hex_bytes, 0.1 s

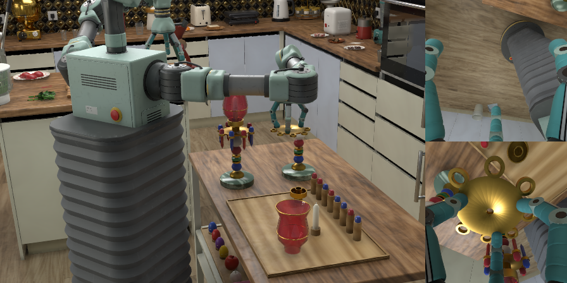R 237 633 1856, -1 100 0, -92 -1 -40, 70, tips 0 -50 146, 33 21 146, -33 21 146. L -201 435 2174, 0 100 0, 83 0 -55, 142, tips 0 82 147, 71 -41 147, -71 -41 147. Base. Camera 883, -1 34 94, 100 4 0

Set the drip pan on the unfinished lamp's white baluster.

72874E7C17FD8008359D2800800800800800800800800800800800800800800800000800800800800800800800800800800800800
